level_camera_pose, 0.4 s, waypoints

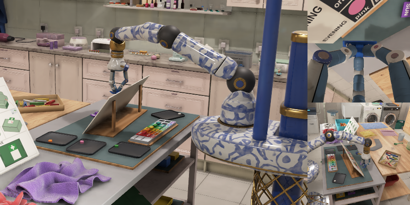R -157 493 2038, 0 100 -1, -100 0 -4, 10, tips 0 -12 146, 12 8 146, -11 6 146. Base. Camera 608, 1 26 96, 100 -4 0
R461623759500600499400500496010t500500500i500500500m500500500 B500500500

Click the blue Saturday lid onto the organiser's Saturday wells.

R473603746501600499402501517008t500519488i476484482m523487483
